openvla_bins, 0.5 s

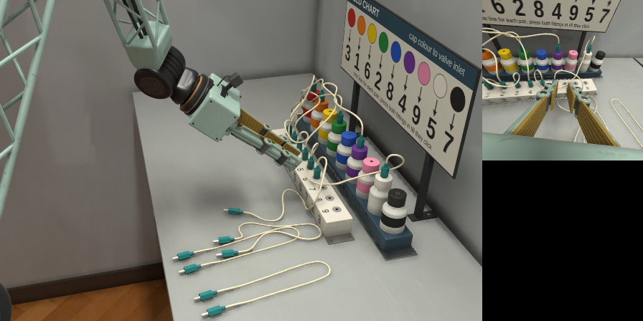R 106 -11 1235, 80 50 33, 1 54 -84, 26. Base. Camera 1630, -1 -84 -54

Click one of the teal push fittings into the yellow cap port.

95 134 112 133 117 196 37 128 128 128
